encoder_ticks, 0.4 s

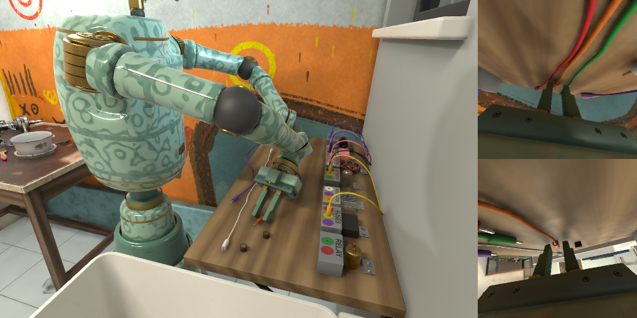R joints 84 14 -115 73 143 -138 57, 415 -218 18, -40 -63 -66, 84 -54 0, 22. L joints 85 31 -115 85 90 -118 3, 519 335 21, 17 72 -67, -97 23 0, 18. Torso joints 352. Base. Camera 415 -810 433, -9 91 -40, 100 10 0
3002,2212,738,2878,3670,475,2701,22,3014,2399,737,3019,3069,705,2083,18,352,0,0,2048

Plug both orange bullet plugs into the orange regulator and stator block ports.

2994,2210,742,2869,3659,478,2695,22,3011,2410,730,3042,3067,700,2102,18,352,0,0,2048
